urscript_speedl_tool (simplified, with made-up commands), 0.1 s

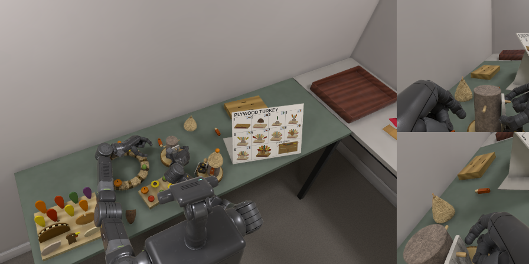R -24 1292 994, -45 54 71, 84 0 54, 39, tips 15 9 115, 15 84 117, 6 43 74, -10 40 66, -22 39 60. L -158 1253 963, 72 69 7, -33 43 -84, 27, tips 15 -18 124, 15 -76 126, 6 -44 74, -10 -40 66, -22 -39 60. Base. Camera 1374, 6 75 66, 100 -7 0

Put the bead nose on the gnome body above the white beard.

right: speedl(in_tool([-0.032, 0.005, -0.049, 0.00, 0.00, 0.00]), a=5)
right: rq_move(151)
right: set_thumb([0.000, 0.000, 0.000])
right: set_index([0.000, 0.000, 0.000])
right: set_middle([0.000, 0.000, 0.000])
right: set_ring([0.000, 0.000, 0.000])
right: set_little([0.000, 0.000, 0.000])
left: speedl(in_tool([0.000, 0.000, 0.000, 0.00, 0.00, 0.00]), a=5)
left: rq_move(184)
left: set_thumb([0.000, 0.000, 0.000])
left: set_index([0.000, 0.000, 0.000])
left: set_middle([0.000, 0.000, 0.000])
left: set_ring([0.000, 0.000, 0.000])
left: set_little([0.000, 0.000, 0.000])
set_base([0.000, 0.000, 0.00])
